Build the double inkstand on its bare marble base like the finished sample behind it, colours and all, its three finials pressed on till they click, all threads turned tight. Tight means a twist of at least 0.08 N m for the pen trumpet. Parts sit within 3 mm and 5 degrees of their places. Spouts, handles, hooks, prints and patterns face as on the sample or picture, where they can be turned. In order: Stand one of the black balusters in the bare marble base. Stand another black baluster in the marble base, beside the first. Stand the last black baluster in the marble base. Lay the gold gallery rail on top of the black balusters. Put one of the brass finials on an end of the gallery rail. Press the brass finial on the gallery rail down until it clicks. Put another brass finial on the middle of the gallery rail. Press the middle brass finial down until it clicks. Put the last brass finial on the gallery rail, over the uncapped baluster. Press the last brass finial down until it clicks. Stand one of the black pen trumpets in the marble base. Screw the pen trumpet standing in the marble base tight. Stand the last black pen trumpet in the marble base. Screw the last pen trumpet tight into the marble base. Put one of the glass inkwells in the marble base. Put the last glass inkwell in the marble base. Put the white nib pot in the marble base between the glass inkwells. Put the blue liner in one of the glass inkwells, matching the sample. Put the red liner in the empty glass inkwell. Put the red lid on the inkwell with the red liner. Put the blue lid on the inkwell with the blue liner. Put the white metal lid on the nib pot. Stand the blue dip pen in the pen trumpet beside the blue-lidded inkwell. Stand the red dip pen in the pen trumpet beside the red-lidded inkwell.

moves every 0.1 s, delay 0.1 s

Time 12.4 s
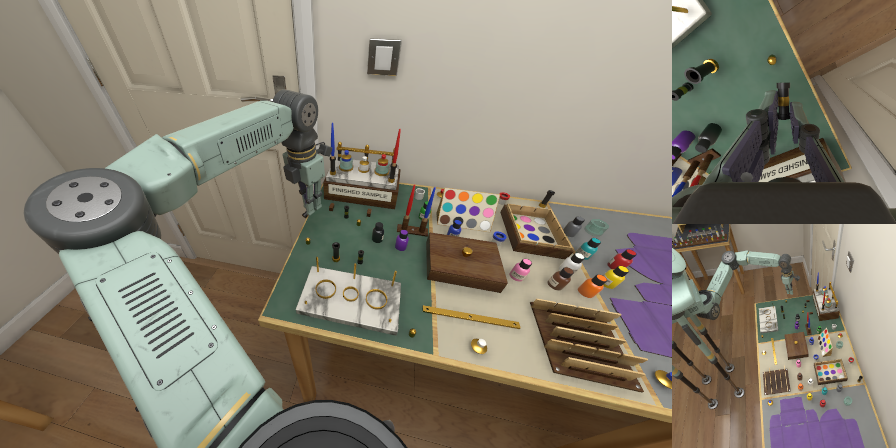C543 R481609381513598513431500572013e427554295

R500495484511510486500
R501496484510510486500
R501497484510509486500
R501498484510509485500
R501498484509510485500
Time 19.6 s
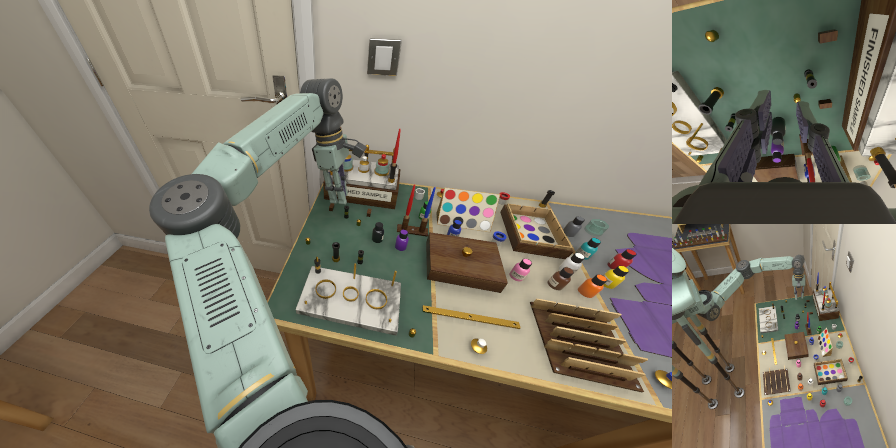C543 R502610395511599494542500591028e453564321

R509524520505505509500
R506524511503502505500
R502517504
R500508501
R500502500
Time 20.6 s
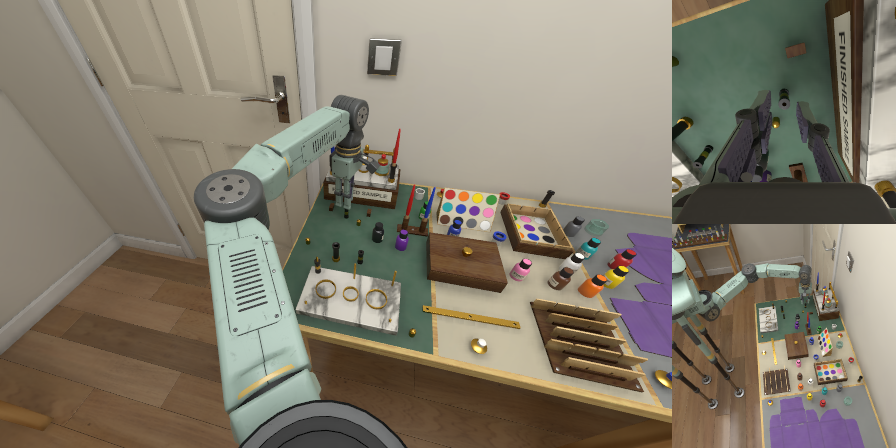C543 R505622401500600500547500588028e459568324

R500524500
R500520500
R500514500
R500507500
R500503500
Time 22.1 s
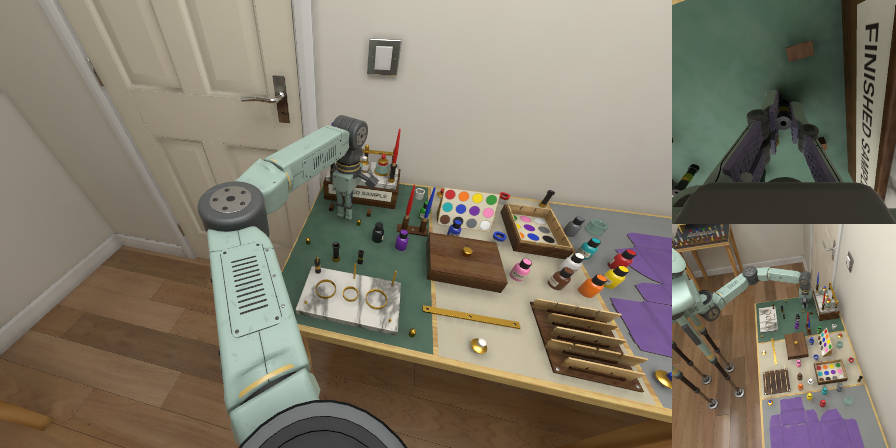C543 R506631401500600500547500588011e458572324

R500491500
R501483497
R501473487500502500500
R501468475500504500500
R501470462499509500500
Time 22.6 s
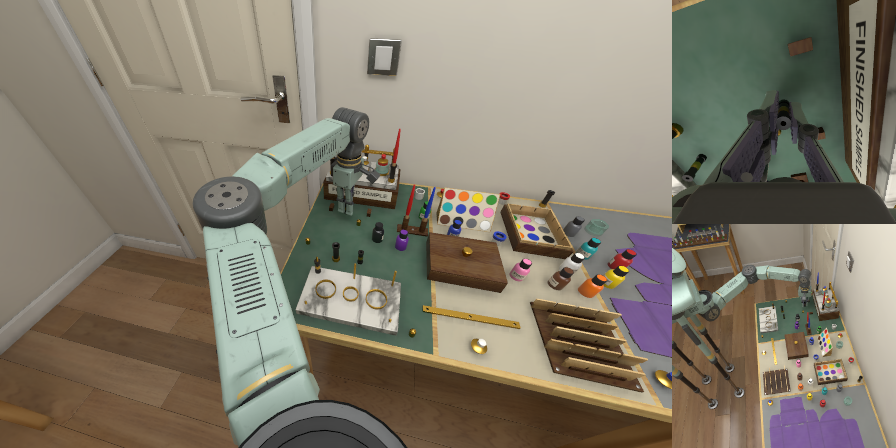C543 R506621396500600501550499587011e454566321

R502475454499513500500
R502481449499515500500
R503485447499516500500
R503488447499516500500
R502489446498516500500
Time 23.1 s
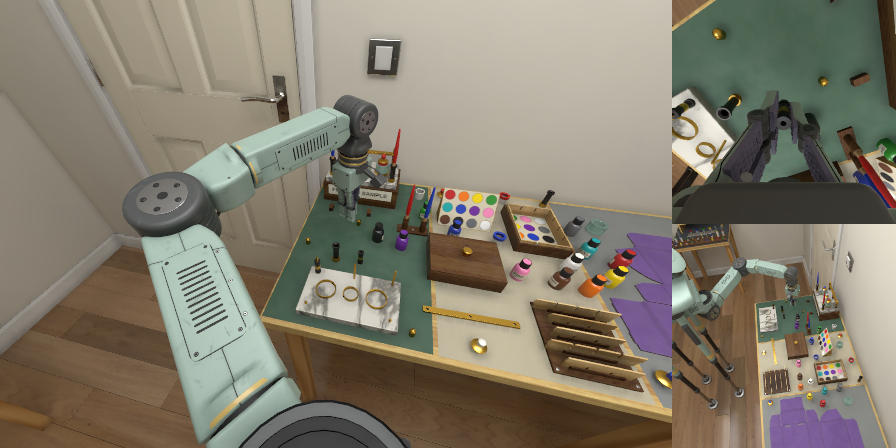C543 R507611370500600502571499571011e439560310

R502490447498515500500
R502491446499515500500
R502494452499512500500
R502497459499508500500
R502503473498504500500
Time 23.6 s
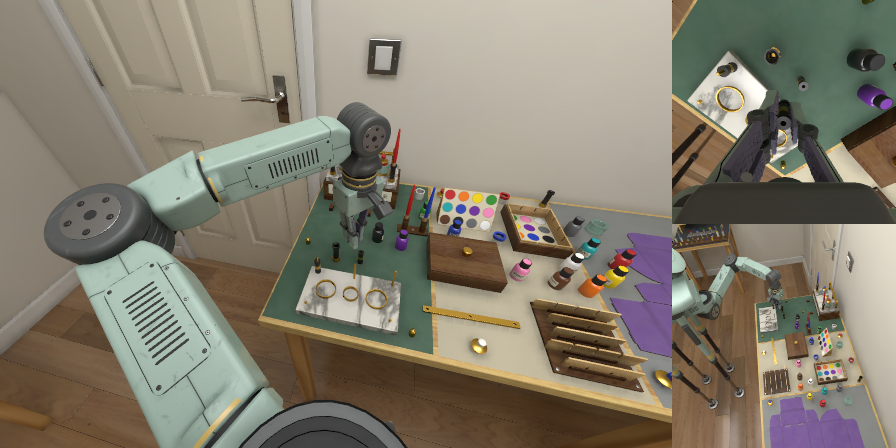C543 R508607345500600502585500553011e430558301

R501507486
R501506495
hold
hold
R500507500
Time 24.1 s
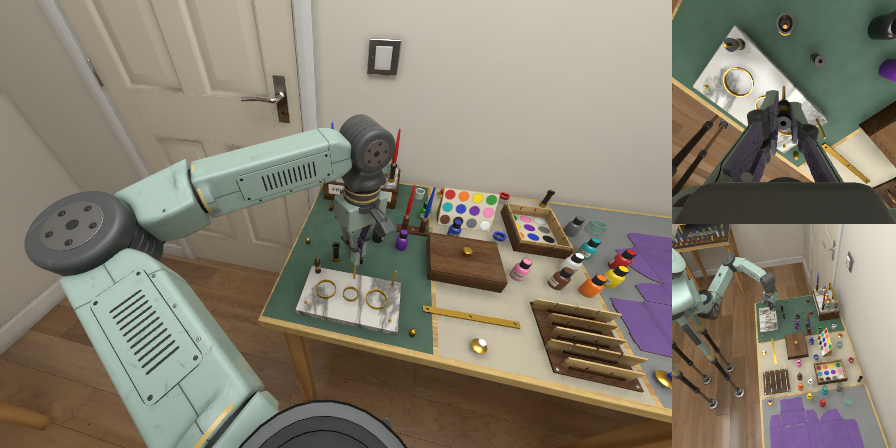C543 R508609341500600500585500552011e429559300

R500512500
R500513500
R500511499
R500513499
R500517500
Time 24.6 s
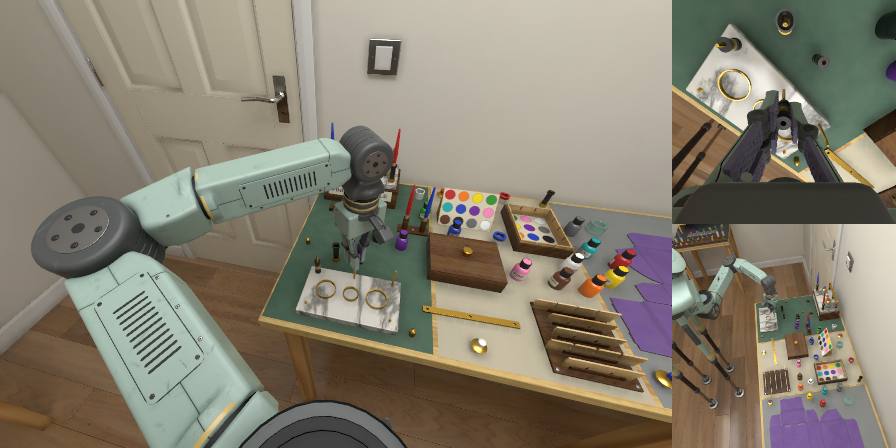C543 R508615341499600500585501552011e428562300

R500523500
R500526500
R500522500
R500515500
R500507500
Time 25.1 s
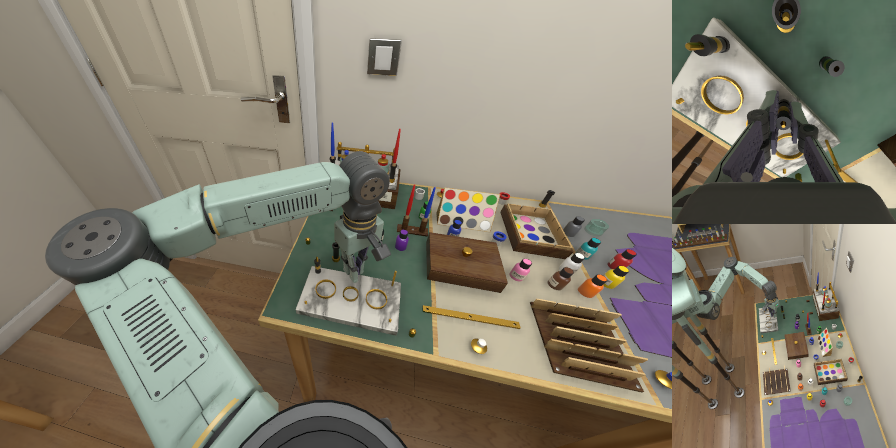C543 R508627341500600500585501552011e428567301

R500502500
hold
hold
R500501499500500500513
hold
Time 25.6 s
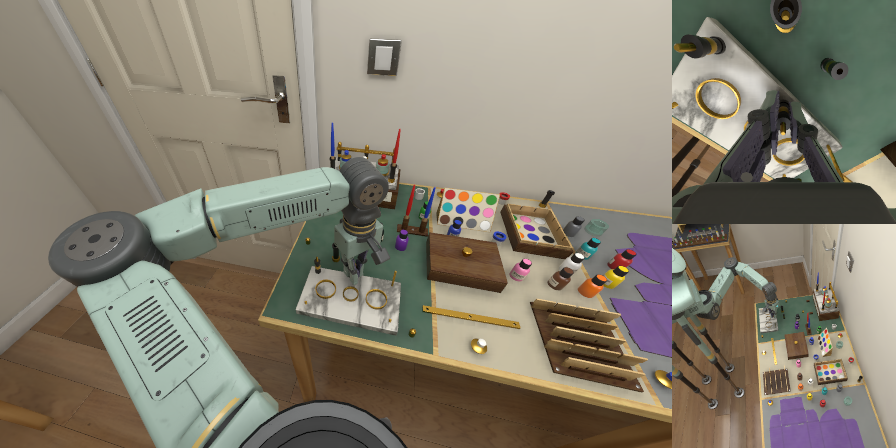C543 R508627341500600500585500552010e427568301

R500501500
hold
hold
hold
R500496500
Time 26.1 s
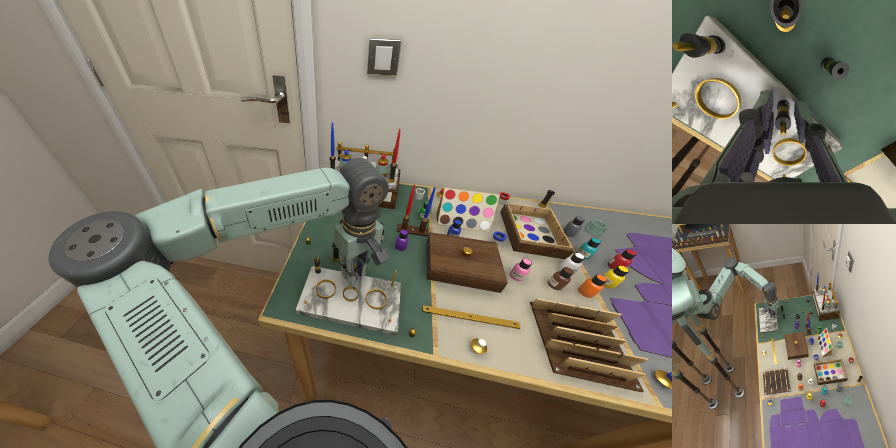C543 R508627341500600500585500552023e427568301

R500488500
R501475503
R502464507
R504464516500500500505
R508475527
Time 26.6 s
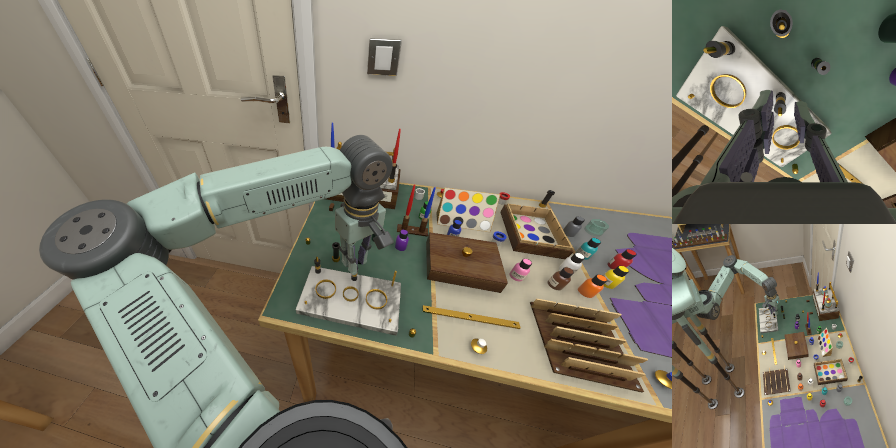C543 R510613346500600500585500552027e430561302

R510493532
R509511531
R506521523
R503522511
R501516503
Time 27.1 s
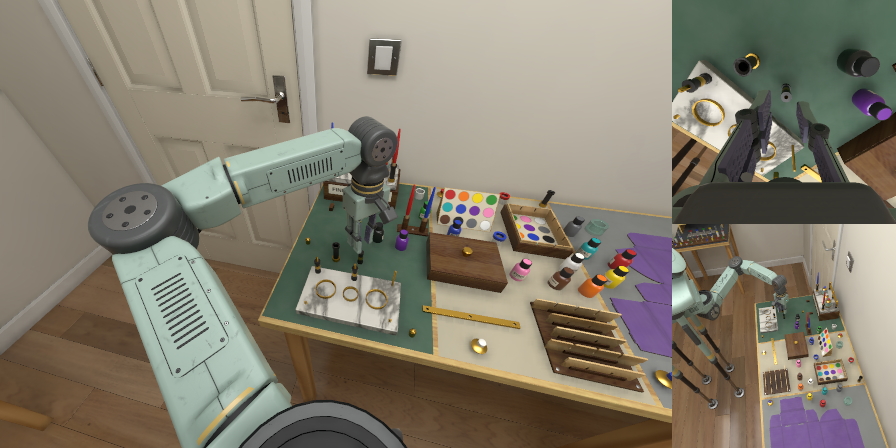C543 R513619357500600500585500552028e437563309

hold
hold
hold
R500507500
R500514499
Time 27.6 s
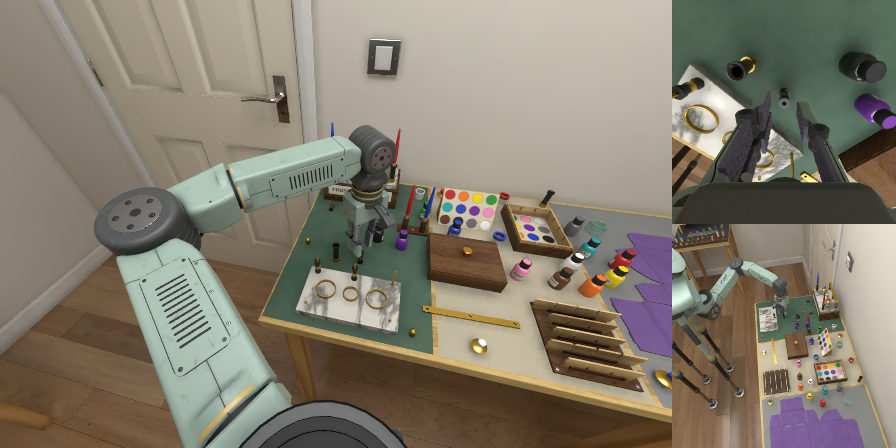C543 R513621357500600500585500552028e436565309

R501521499
R501523499
R500521500
R500514500
R500508500
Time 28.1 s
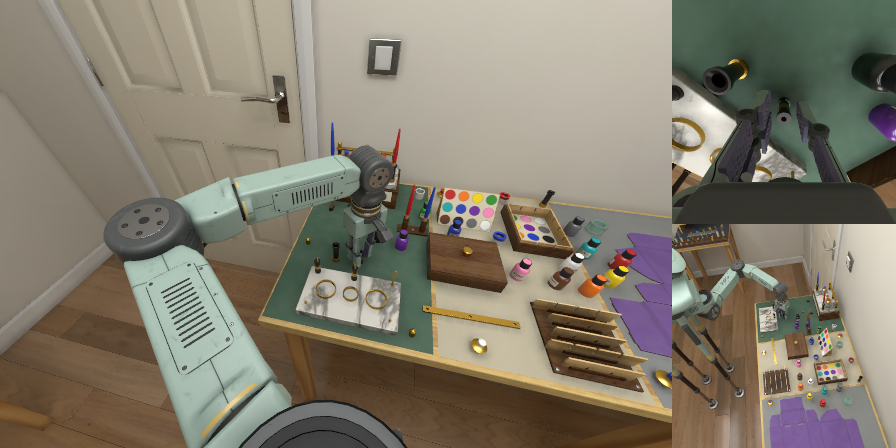C543 R513631356500600500585500552028e436570310

hold
hold
R500499500500500500472
hold
R500500500
hold
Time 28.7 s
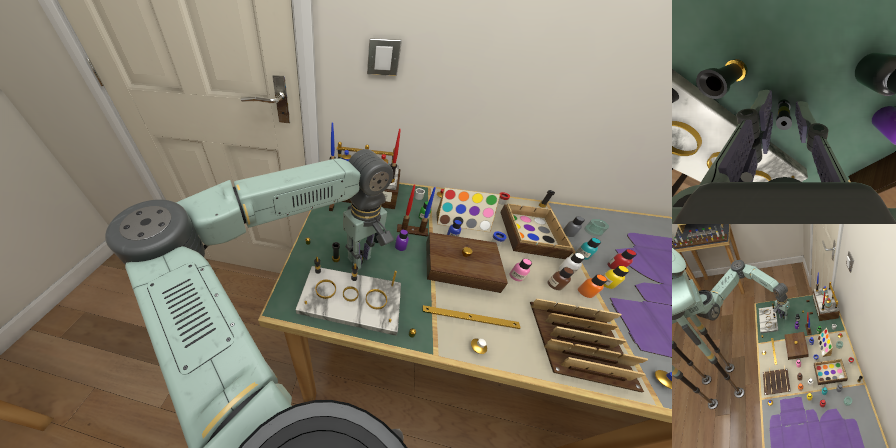C543 R513632357500600500585500552016e436570310

hold
hold
hold
hold
R500499500
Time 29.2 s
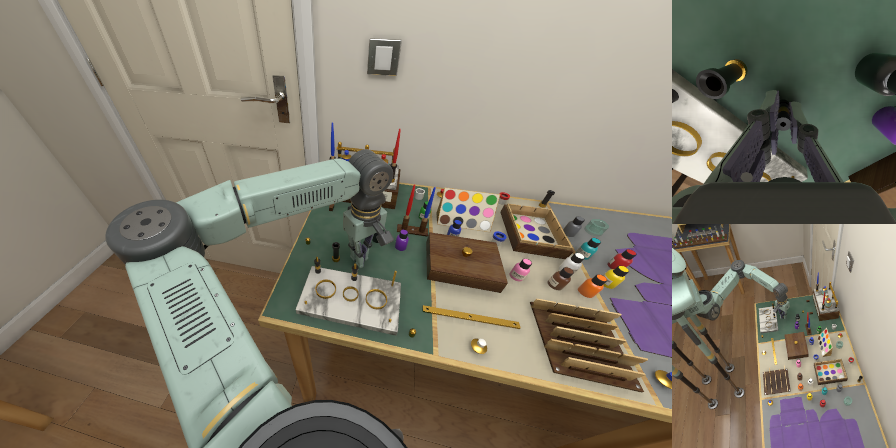C543 R513632357500600500585500552010e436570310

R500493500
R500484499
R503473496
R508466490500498500500
R515465482500493500500
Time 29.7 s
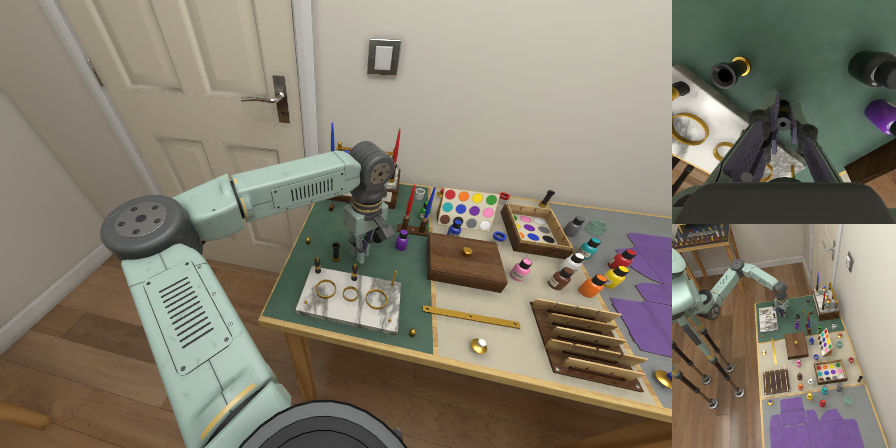C543 R514623355500600501585500553010e437564309

R521469474499488500500
R526474470499486500500
R526479468500487500500
R523486471500490500500
R519492476499493499500
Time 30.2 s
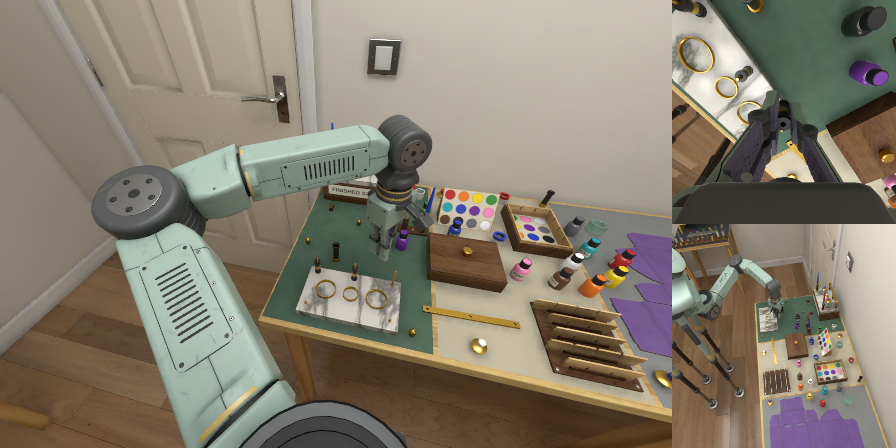C543 R526609341499600501572500569010e442554310

R512501486499496499500
R506507494
R502506498
hold
hold
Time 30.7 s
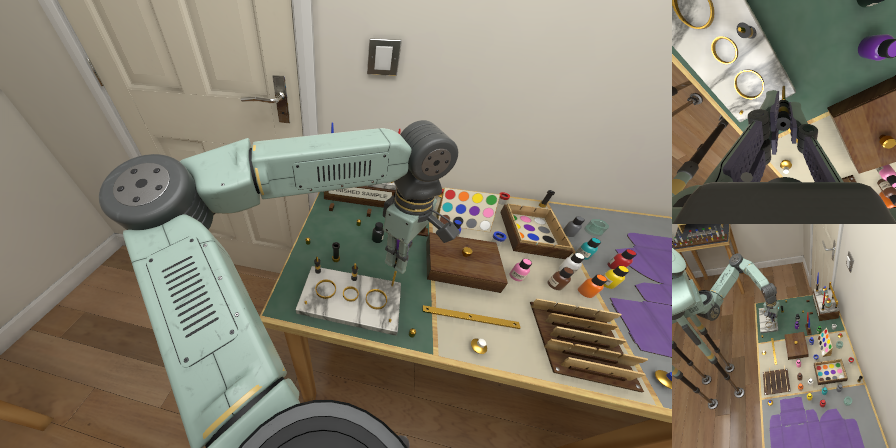C543 R530610335500600500569500573010e443554311

R500506500499500500500
R500511500
R501512500499500500500
R500510500
R500513500
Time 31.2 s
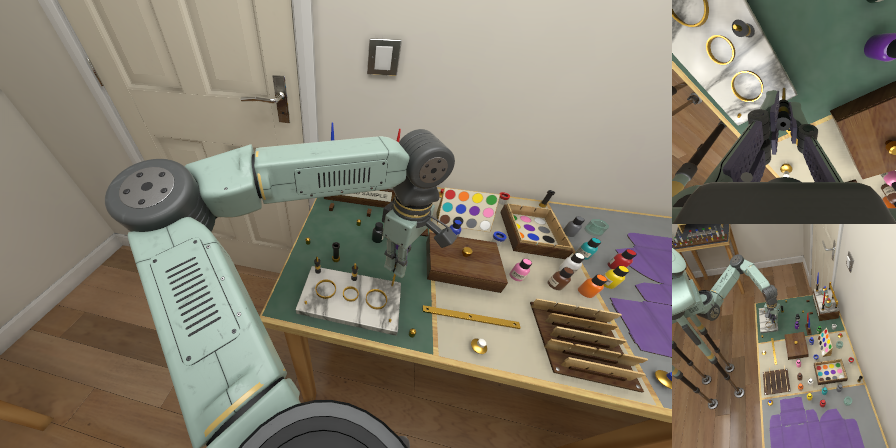C543 R530615336500600499569501573010e443556312

R500518500
R500524500
R500526500
R500521500
R500515500
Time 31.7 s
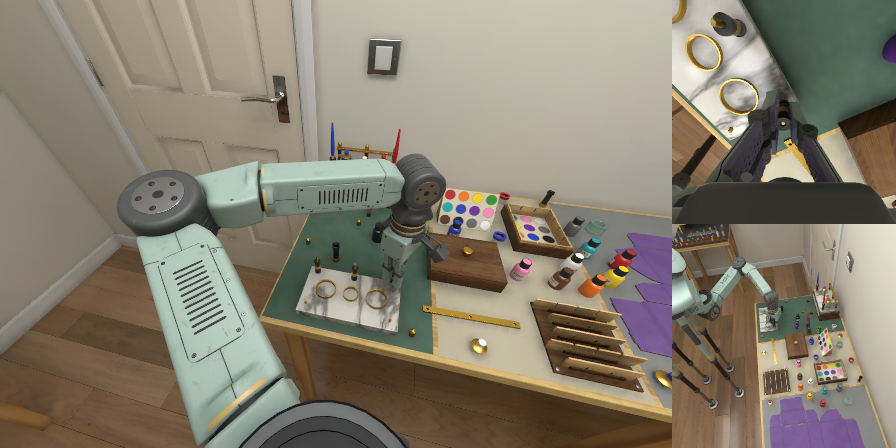C543 R530625336500600499569501573010e443561313

R500507500
R500502500
hold
hold
R500500500500500500513
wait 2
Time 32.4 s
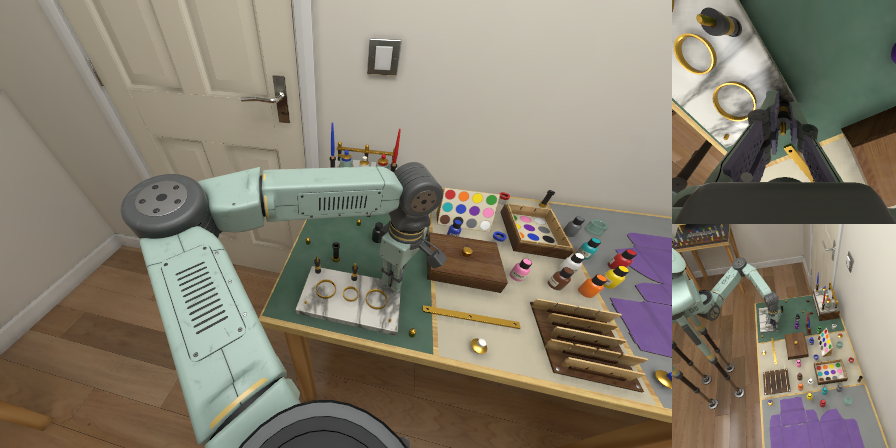C543 R530627336500600499569501573011e443562313

hold
hold
hold
R500496500
R500488500
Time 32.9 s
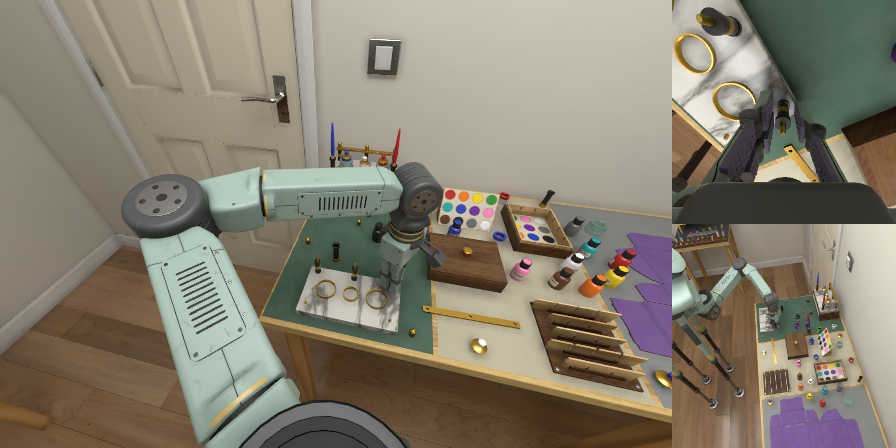C543 R530626335500600499569501573023e443562313

R502477499
R506467497
R516465494500497500504
R528472489500492500500
R537484484500487500500
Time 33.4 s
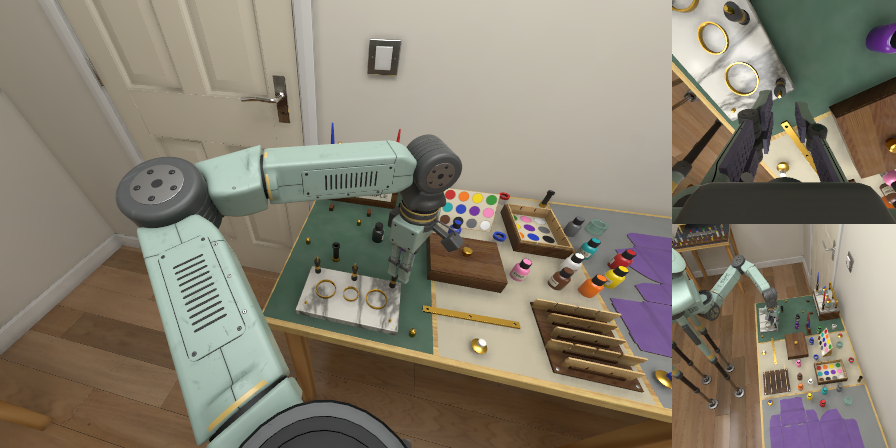C543 R539611332500600499563500578027e448554315

R543493481500484500500
R544498481500483500500e540500520
R545500481500483500500e542505520
R544505481500482500500e542498515
R542511481501482500500e541495511
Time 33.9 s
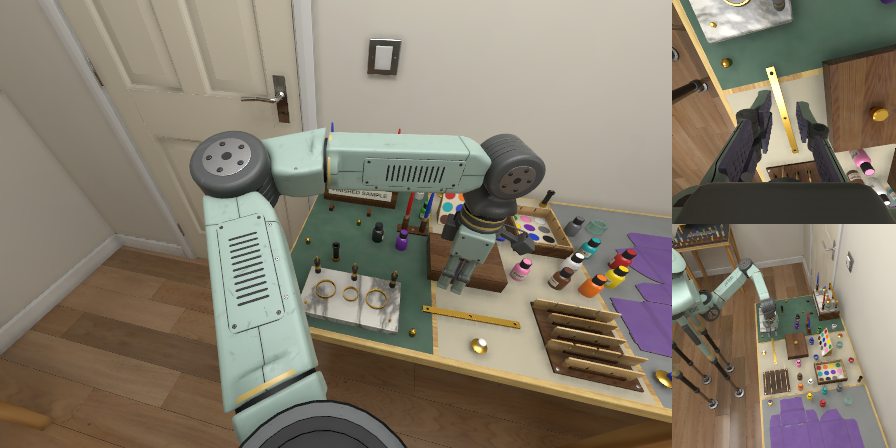C543 R560611323500600499539501592027e469550323

R534521485501484500500
R522531491500487499500
R510533496500491499500
R503526498
R501516499
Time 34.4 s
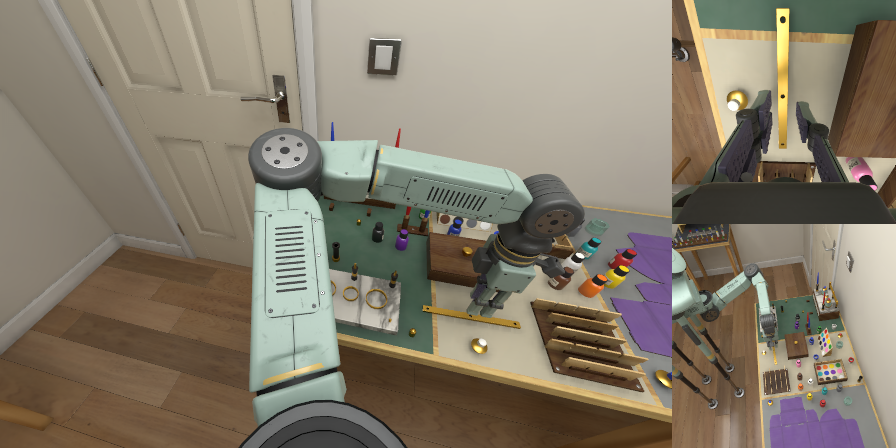C543 R570625318500600500519500598027e481553327

hold
hold
hold
R500508500
R500516500
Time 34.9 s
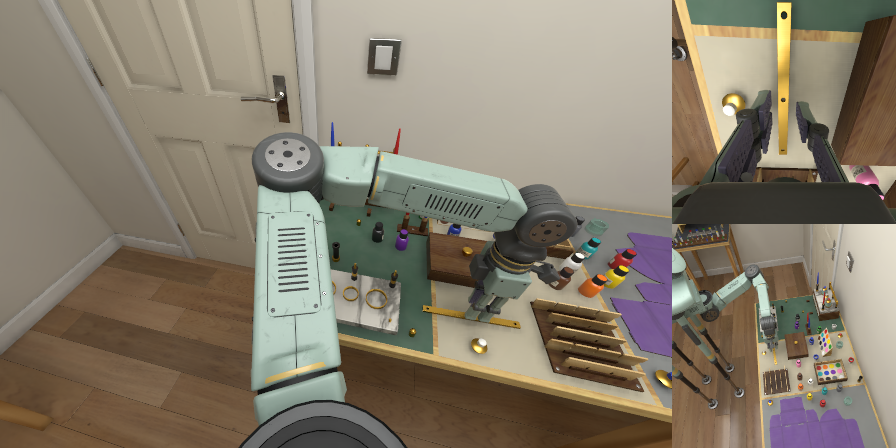C543 R570627318500600500520500598027e481555328

R500519499500501500500
R500516500
R500510500
hold
hold
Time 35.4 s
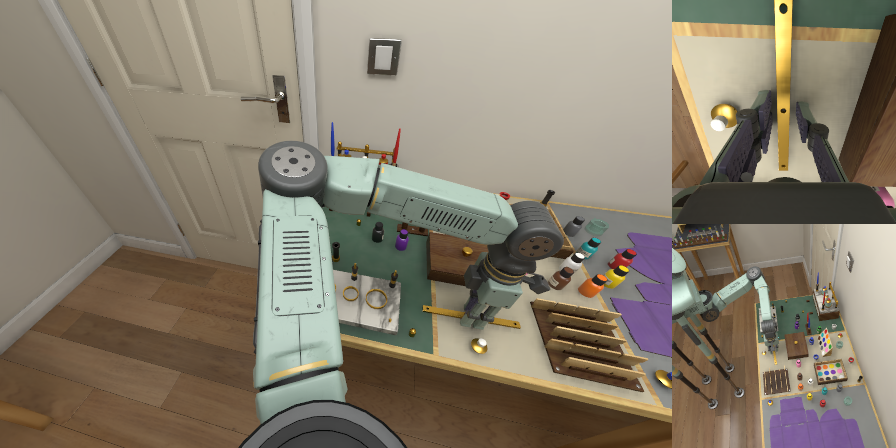C543 R570633318500600500520500598027e482558329

R500501500500500500473
hold
hold
hold
R500500500
hold
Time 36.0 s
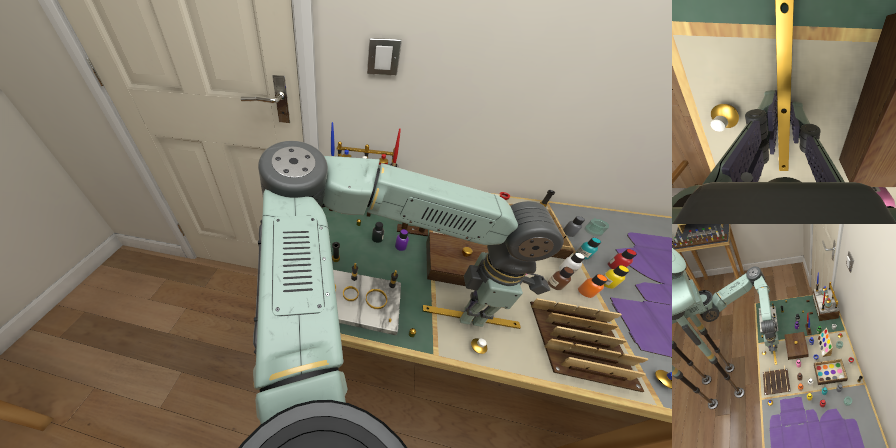C543 R570634318500600500520500598014e482558329

hold
hold
R500499500
R500492500
R499482500
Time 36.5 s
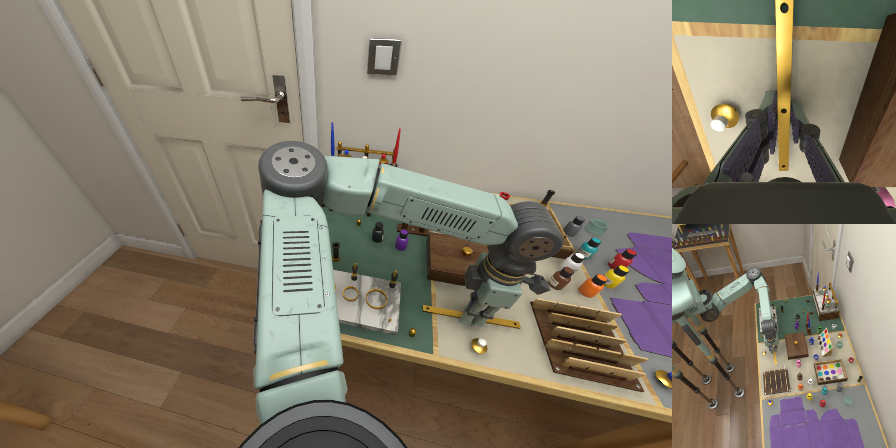C543 R570633318500600500520500598014e481557328

R494470502
R487461505
R475461510
R465467513
R458476515
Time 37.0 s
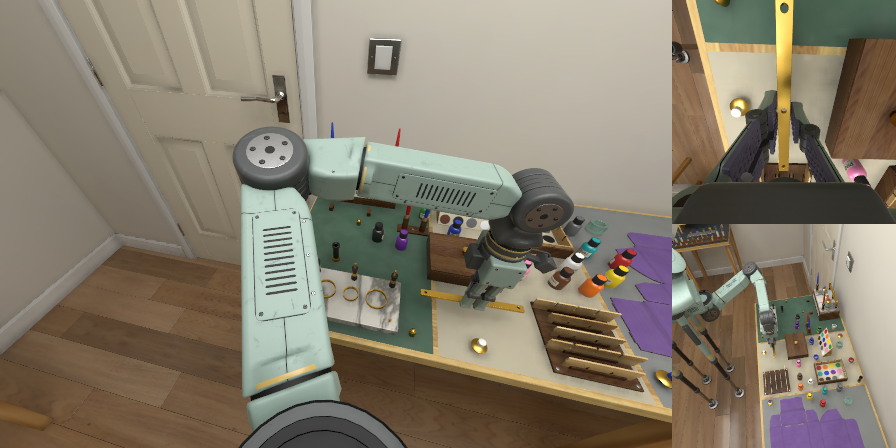C543 R561615321500600500520500598014e470550323

R454482517500501500500
R452489517
R450493518500501501500
R450496519
R451497519500501501500
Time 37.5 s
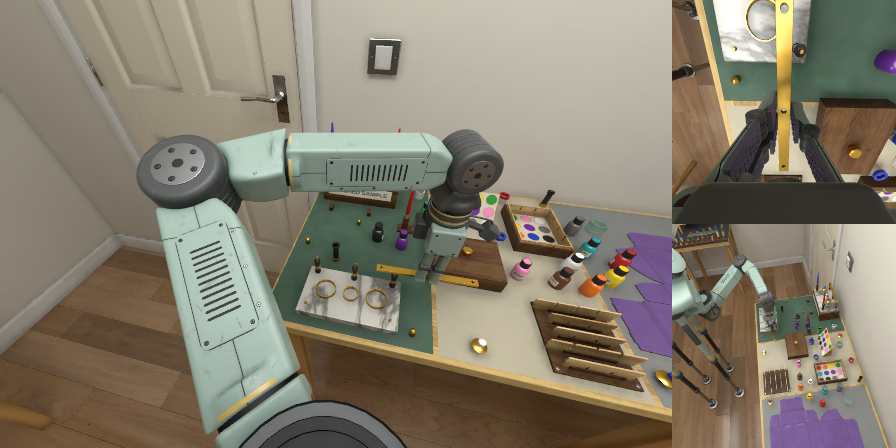C543 R536609331501600500522500598014e447551312

R450499519
R452500518
R456501516
R463502513500501500500
R476506509
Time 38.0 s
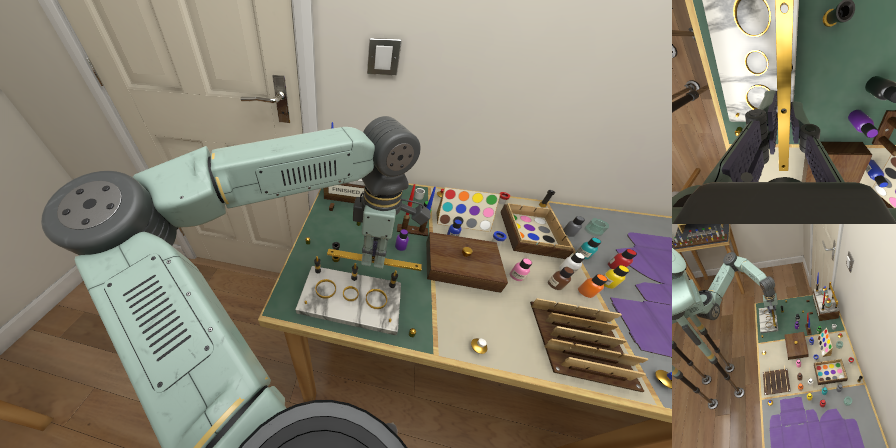C543 R511609340501600500523500597014e430556300

R488508505
R496506502
R500502500
hold
hold
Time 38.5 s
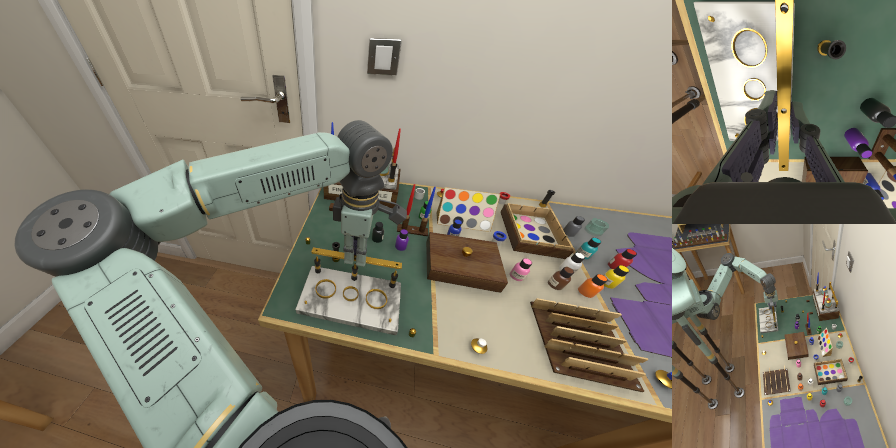C543 R508612341500600500523500597014e428558299

R500505500
R501510500500499500500
R501512500
R501509499
R500505499
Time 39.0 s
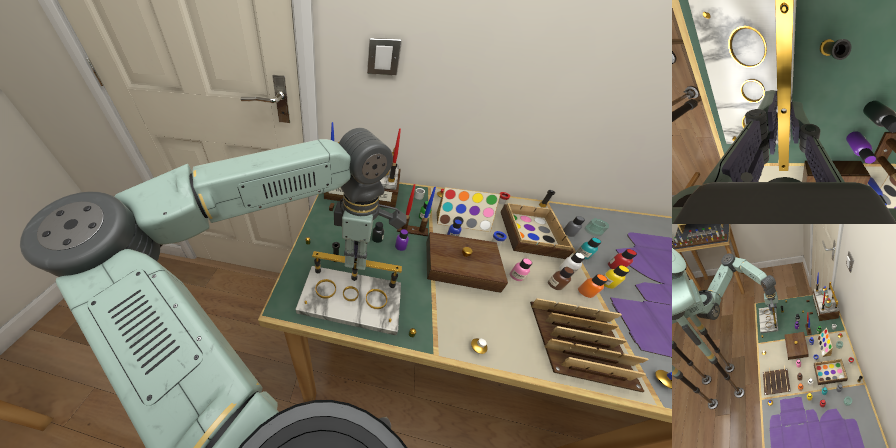C543 R509616341500600500523500597014e428559299

R500502500
hold
hold
R500504500
R500508500
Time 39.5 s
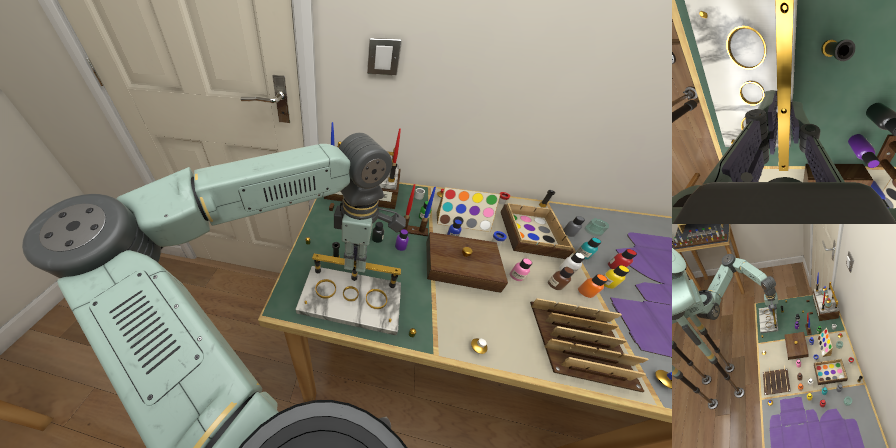C543 R508617341500600500523500597014e428560299

R500507500
hold
hold
hold
R500500500500500500510
R500500500500500500509
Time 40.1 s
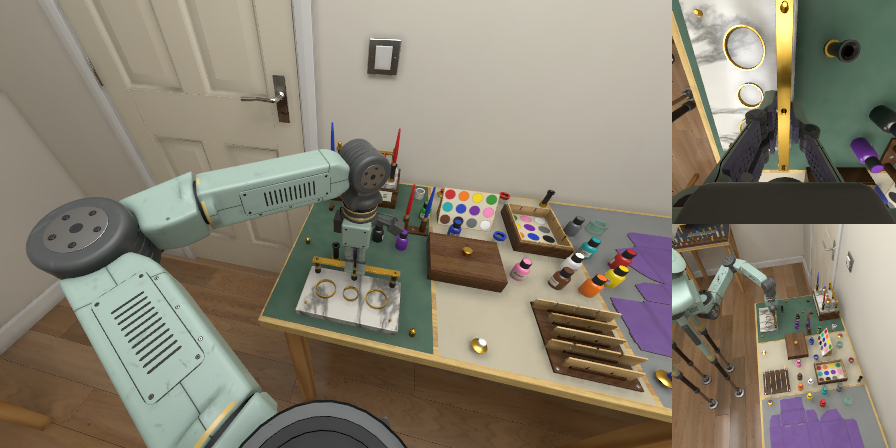C543 R508619341500600500523500597014e428561299

hold
hold
R500496500
R499488501
R493481507500501500504
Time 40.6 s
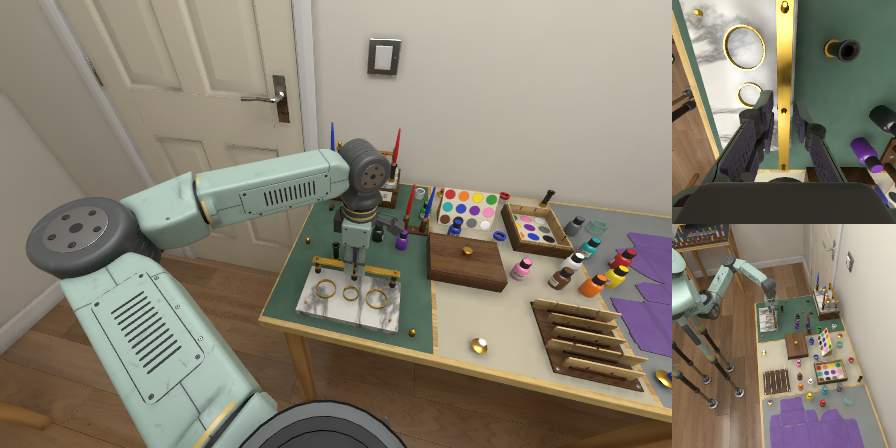C543 R508618341500600500523500597023e428560299

R484478518500504500500
R475481528499508500500
R468487534500514500500
R465495537500517500500
R464500538500518501500
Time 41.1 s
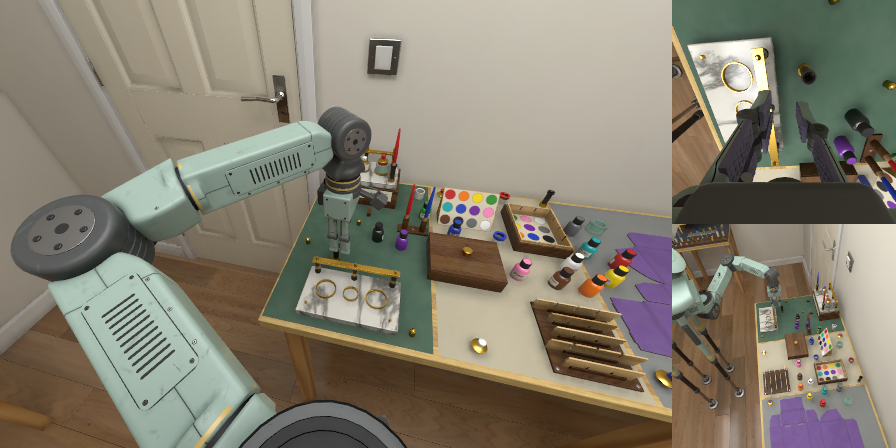C543 R495609355501600499540500592027e427560298

R465506538501518501500
R466513537501519500500
R472522531501517500500
R479532523501514501500
R488534514501509501500
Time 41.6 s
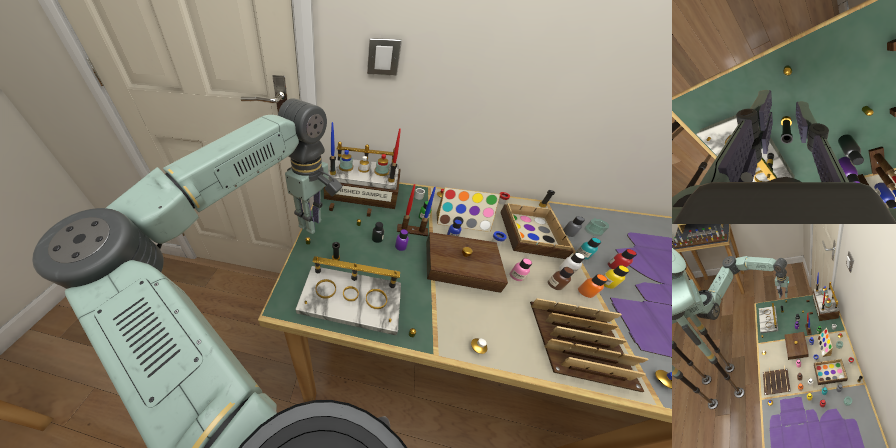C543 R480615371501600499564500577027e427568300

R495527506501504501500
R499516502
R500507500
hold
hold
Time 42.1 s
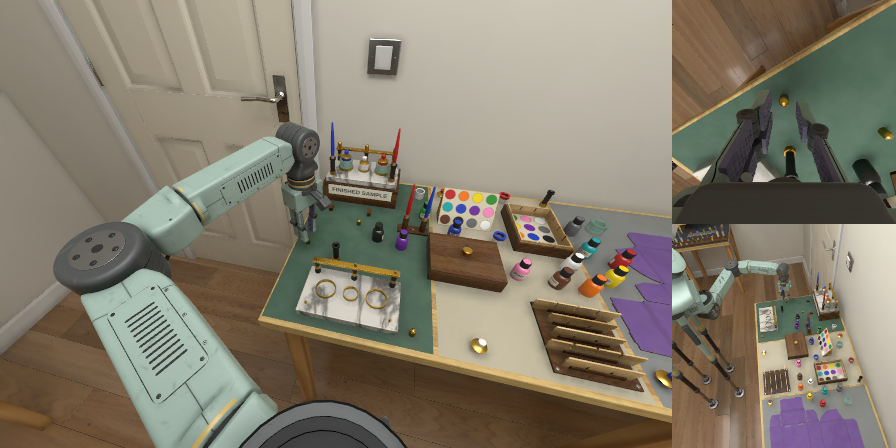C543 R478625374500600500569500573027e426572300

hold
R501508500
R501517500
R500520500
R500516500
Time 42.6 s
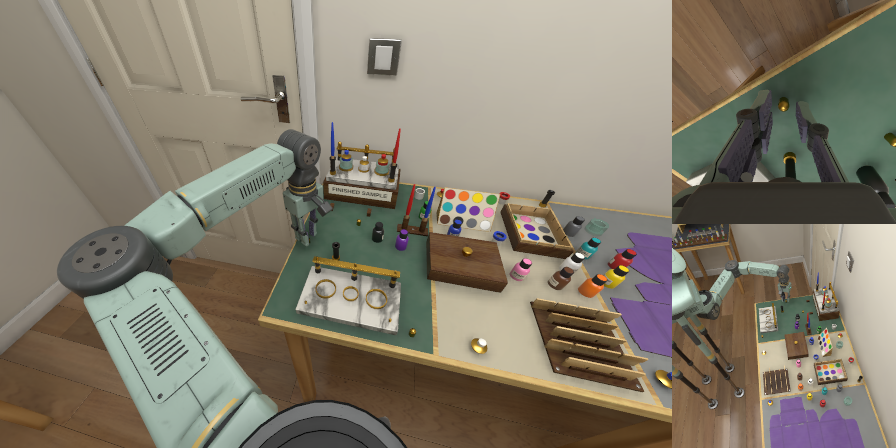C543 R478631374500600500569500573027e426574300

R500509499
R500504500
hold
R500500500500500500473
hold
hold
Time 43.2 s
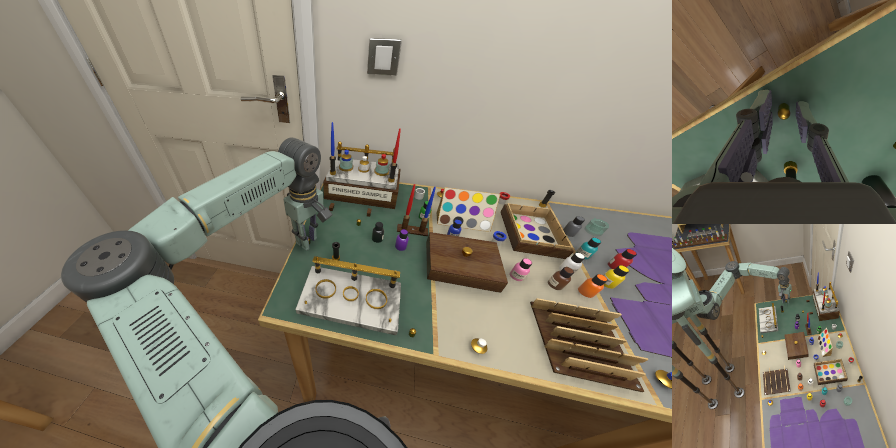C543 R478633374500600500569500573024e426576300

hold
hold
hold
hold
hold
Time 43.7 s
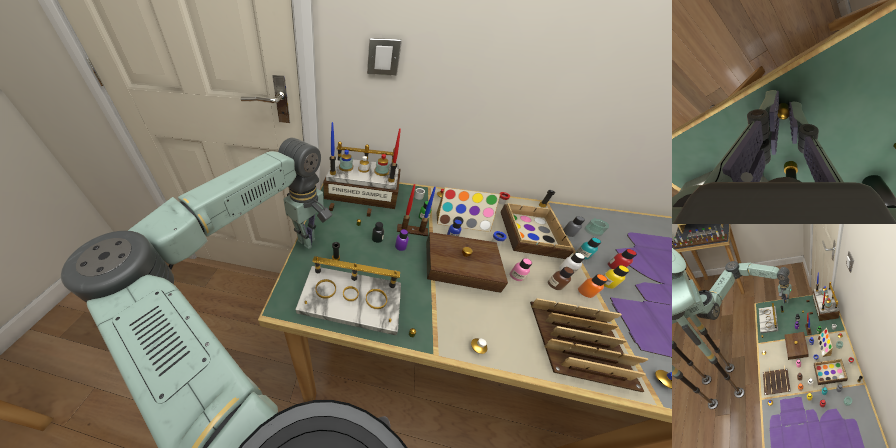C543 R478633374500600500569500573011e426576300

R500499500
R500492500
R501483499
R502472494500501500500
R504466486500503500500
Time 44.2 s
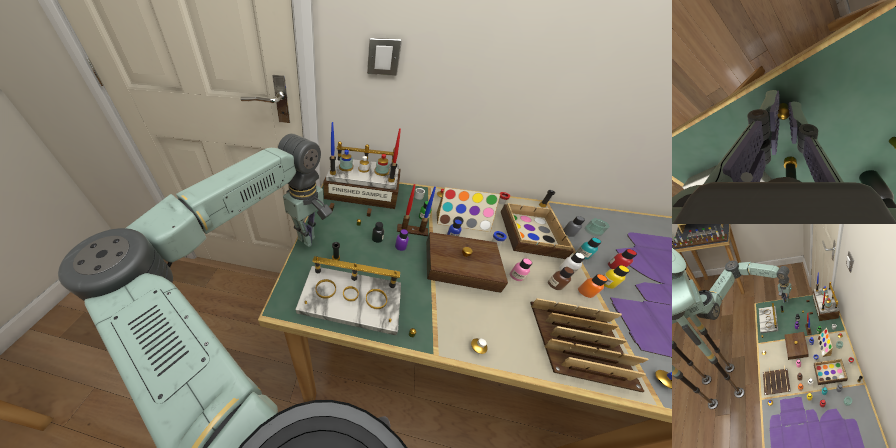C543 R478629373500600500569500573010e426572300

R507464475500507500500
R511468465499512500500
R513474459499514500500
R513480458499513500500
R511487463499510500500
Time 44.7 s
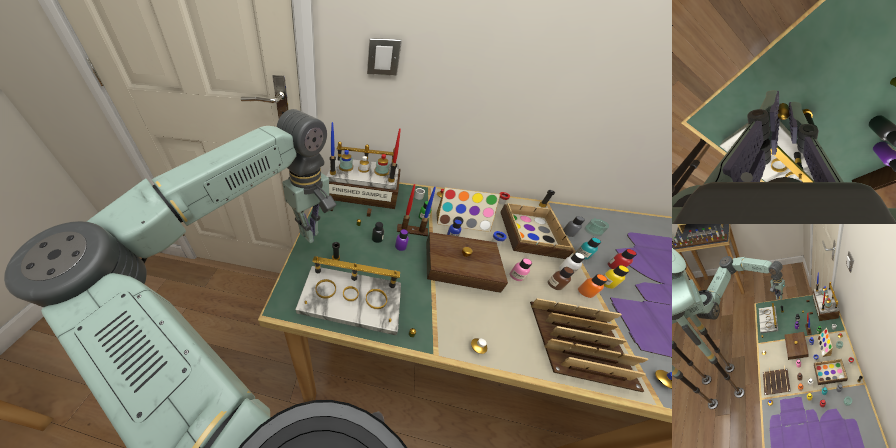C543 R484611355499600501581500558010e421565292

R510492469499508499500e494485485
R506500480e496486488
R503506490
R501507497
hold
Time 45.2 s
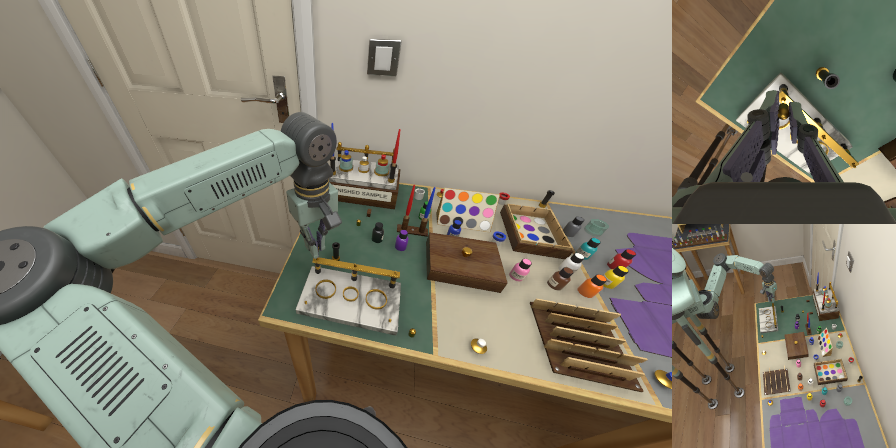C543 R487611346500600500585500552010e419561287

hold
hold
R500505500501500501500
R500510500
R500511500501500501500
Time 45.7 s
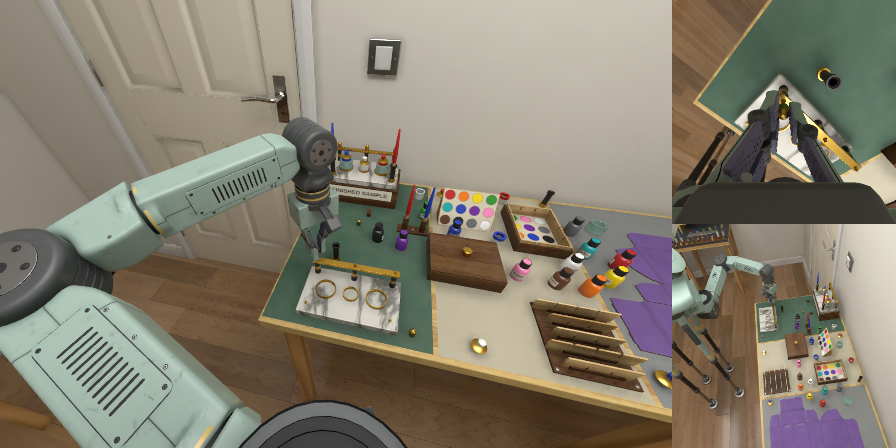C543 R487614346499600501585500552010e419562287

R500509500
R500508500
R500507500
hold
R500501500
